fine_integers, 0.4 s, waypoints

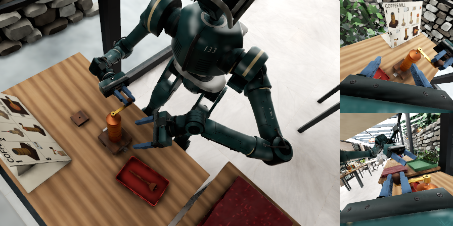R 412 -68 1021, 19 98 5, 98 -19 1, 20. L 498 53 1032, 49 -65 -59, -79 -61 1, 80. Base. Camera 769 242 1754, -49 -19 -85, -60 78 17
41213,-6773,102090,-13038,-10813,-13821,2028,49799,5314,103157,22289,-10947,11283,8037,0,0,0

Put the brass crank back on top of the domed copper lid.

41235,-6734,101160,-13006,-10820,-13817,0,49796,5313,103160,22289,-10947,11283,8037,-1,1,0
